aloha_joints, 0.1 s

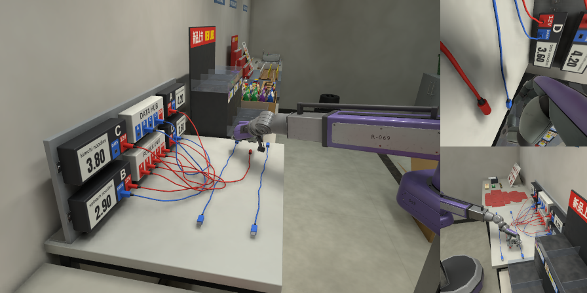R joints 53 81 102 -42 -32 -17, 414 -641 888, -42 -68 -60, 87 -49 -6, 9, tips 18 28 104, 18 67 106, 6 36 87, -9 31 78, -18 32 70. Torso joints 618. Base. Camera 763 487 1354, -19 -90 -39, -98 20 2
[0.923, 1.414, 0.102, -0.738, -0.552, -0.305, 0.10, 0.018, 0.028, 0.104, 0.018, 0.067, 0.106, 0.006, 0.036, 0.087, -0.009, 0.031, 0.078, -0.018, 0.032, 0.070, 0.618, 0.000, 0.000, 0.000]

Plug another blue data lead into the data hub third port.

[0.967, 1.426, 0.136, -0.543, -0.486, -0.555, 0.10, 0.018, 0.028, 0.104, 0.018, 0.067, 0.106, 0.006, 0.036, 0.086, -0.009, 0.031, 0.078, -0.018, 0.032, 0.071, 0.618, 0.000, 0.000, 0.000]
